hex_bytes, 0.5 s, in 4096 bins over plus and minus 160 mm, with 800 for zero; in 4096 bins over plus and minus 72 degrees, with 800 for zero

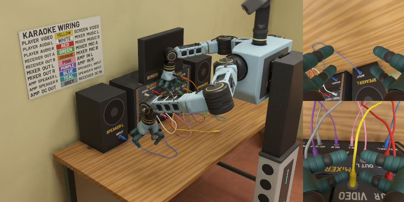R 82 801 1879, -5 100 4, -63 0 -78, 17, tips 19 -16 108, 19 17 108, -19 16 108, -19 -16 108. L -31 822 1372, -9 95 29, -95 0 -30, 58, tips 19 37 119, 19 -37 119, -19 -37 119, -19 37 119. Base. Camera 1015, 0 41 91, 100 1 0

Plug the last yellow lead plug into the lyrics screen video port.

CCE82F6A183780FB51B278007F08098007FE7F88007FF80E8008047FF8037FB7FC8008008007B7800800800800800800800800800800800800800800800
